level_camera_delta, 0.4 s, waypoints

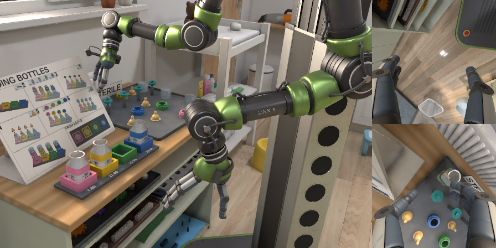R -315 445 1329, -36 92 12, -28 -23 93, 64, tips 0 -41 145, 12 40 146, -12 40 146. L 50 545 711, -30 95 -5, 94 30 16, 126, tips 0 75 145, 12 -74 147, -12 -74 147. Base. Camera 592, 2 41 91, 100 -5 0

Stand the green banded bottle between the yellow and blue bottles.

R478499530480550486501t500500500i500500500m500500500 L500500500 B500500500
